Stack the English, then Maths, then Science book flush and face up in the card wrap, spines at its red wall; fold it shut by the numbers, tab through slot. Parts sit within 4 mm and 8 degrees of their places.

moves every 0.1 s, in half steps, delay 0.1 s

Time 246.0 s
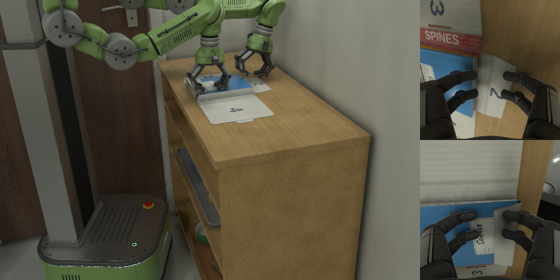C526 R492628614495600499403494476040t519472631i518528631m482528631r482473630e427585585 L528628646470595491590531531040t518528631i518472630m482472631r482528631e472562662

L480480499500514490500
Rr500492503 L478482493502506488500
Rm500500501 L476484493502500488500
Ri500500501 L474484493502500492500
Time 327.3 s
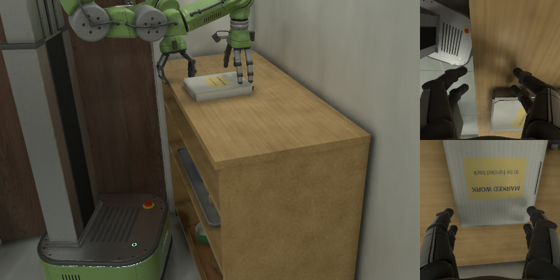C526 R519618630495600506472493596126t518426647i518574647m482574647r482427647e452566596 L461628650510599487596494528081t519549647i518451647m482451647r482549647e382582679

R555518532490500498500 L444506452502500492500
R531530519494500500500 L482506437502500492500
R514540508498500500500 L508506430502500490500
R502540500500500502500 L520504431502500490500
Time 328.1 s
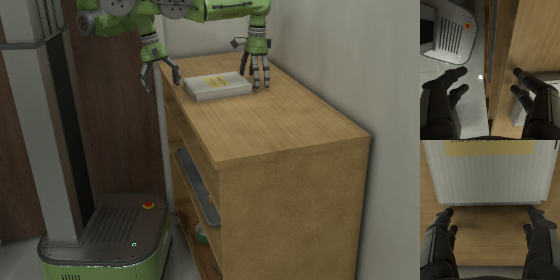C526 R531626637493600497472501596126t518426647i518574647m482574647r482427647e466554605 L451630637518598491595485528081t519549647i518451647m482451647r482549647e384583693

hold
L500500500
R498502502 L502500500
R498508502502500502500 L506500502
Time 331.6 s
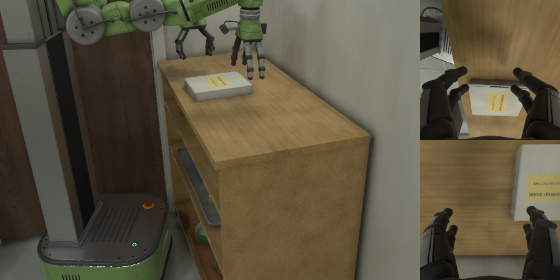C526 R522604591494600499472499596126t519425646i518574647m482574647r482427647e451557582 L481610664503599487596501529082t519549647i518451647m482451647r482549646e406577672

R489492460
R495496482 L498500500500500500500
hold
hold
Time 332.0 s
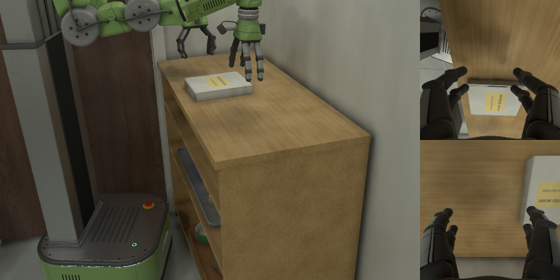C526 R520603583493600499472499596126t519425646i518574647m482574647r482427647e449556578 L482610664503599487596501529082t519549647i518451647m482451647r482549646e408577672

L498498500
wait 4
L498500500
R498498502
hold
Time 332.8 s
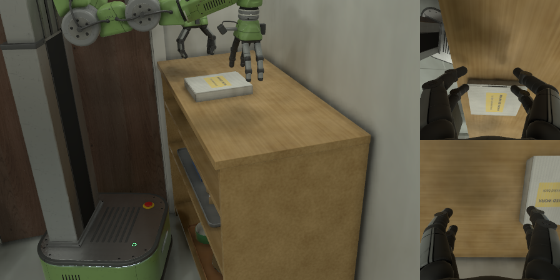C526 R520603583493600498472500596126t519425646i518574647m482574647r482427647e449556578 L482610664503599487596501529082t519549647i518451647m482451647r482549646e408576671

R498498500
hold
hold
hold
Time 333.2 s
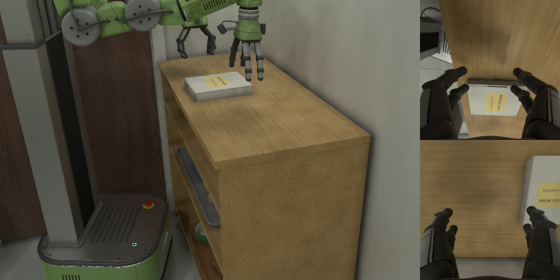C526 R520603584493600498472500596126t519425646i518574647m482574647r482427647e449555578 L482610664504599487596500529082t519549647i518451647m482451647r482549646e408576671

hold
hold
hold
hold
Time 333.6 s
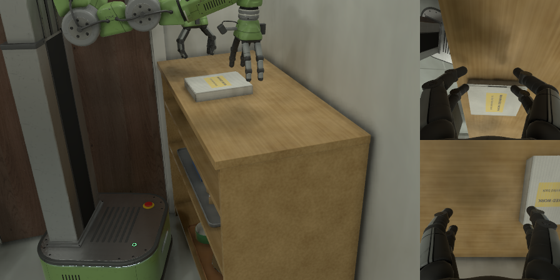C526 R520603584493600498472500596126t519425646i518574647m482574647r482427647e449555578 L482610664503599487596500529082t519549647i518451647m482451647r482549646e408576671

done
